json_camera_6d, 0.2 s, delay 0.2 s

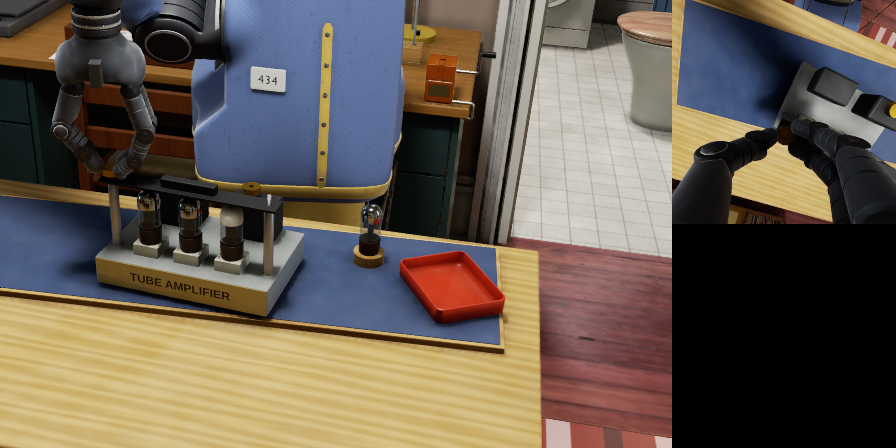R -305 -86 1218, -5 87 49, 99 -1 10, 13, tips 0 -19 176, 15 18 178, -15 17 177. Camera 725, 5 -87 -49
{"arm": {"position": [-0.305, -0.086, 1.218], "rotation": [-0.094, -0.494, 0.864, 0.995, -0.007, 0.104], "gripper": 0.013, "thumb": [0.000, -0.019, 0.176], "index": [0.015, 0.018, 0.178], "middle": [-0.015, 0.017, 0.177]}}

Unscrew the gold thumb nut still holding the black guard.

{"arm": {"position": [-0.304, -0.085, 1.218], "rotation": [-0.766, -0.344, 0.544, 0.642, -0.355, 0.680], "gripper": 0.000, "thumb": [0.000, -0.007, 0.171], "index": [0.015, 0.007, 0.174], "middle": [-0.015, 0.008, 0.174]}}
